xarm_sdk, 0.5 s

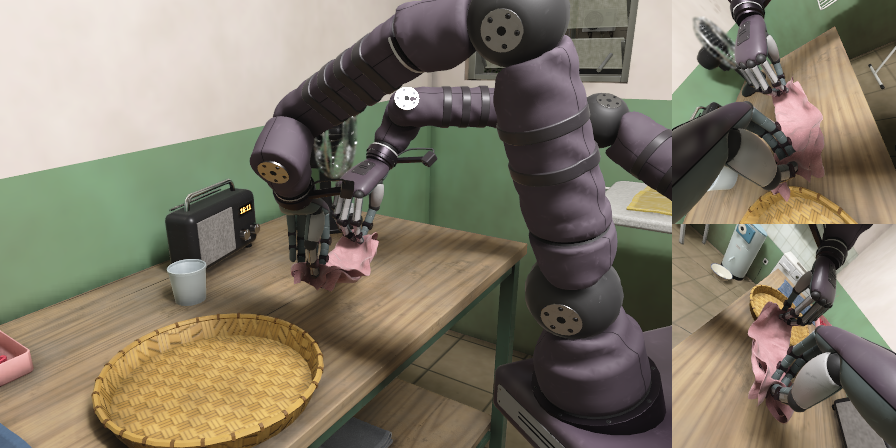R 508 325 962, 4 14 -99, -50 86 10, 0, tips 13 31 140, 21 46 141, 3 45 141, -13 43 136, -28 44 121. L 388 448 963, 0 0 -100, -87 49 0, 2, tips 15 -29 140, 21 -46 141, 4 -47 141, -13 -42 136, -28 -45 121. Camera -461 670 1339, 90 -28 -32, -30 -95 -3
right.set_servo_cartesian([508.1, 324.6, 961.8, 174.2, 6.0, -150.3])
right.set_gripper_position(0)
right.move_thumb(12.7, 31.4, 140.1)
right.move_index(21.0, 46.0, 141.0)
right.move_middle(3.4, 45.1, 141.4)
right.move_ring(-12.7, 42.7, 136.4)
right.move_little(-27.6, 44.4, 120.9)
left.set_servo_cartesian([387.6, 447.7, 962.9, -179.8, 0.0, -119.1])
left.set_gripper_position(15)
left.move_thumb(14.7, -29.2, 139.8)
left.move_index(21.3, -45.7, 140.8)
left.move_middle(3.8, -46.7, 140.7)
left.move_ring(-12.9, -42.4, 135.7)
left.move_little(-27.8, -45.1, 121.0)

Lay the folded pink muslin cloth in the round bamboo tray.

right.set_servo_cartesian([439.4, 439.4, 961.9, 169.8, 9.2, -157.0])
right.move_thumb(15.7, 44.6, 136.7)
right.move_index(19.7, 39.1, 138.5)
right.move_middle(3.9, 41.0, 139.4)
right.move_ring(-12.6, 42.6, 136.4)
left.set_servo_cartesian([328.0, 573.6, 962.8, -180.0, 0.0, -124.9])
left.set_gripper_position(0)
left.move_thumb(16.1, -41.0, 135.9)
left.move_index(20.2, -39.0, 137.9)
left.move_middle(4.1, -43.7, 138.9)
left.move_ring(-12.8, -42.8, 136.4)
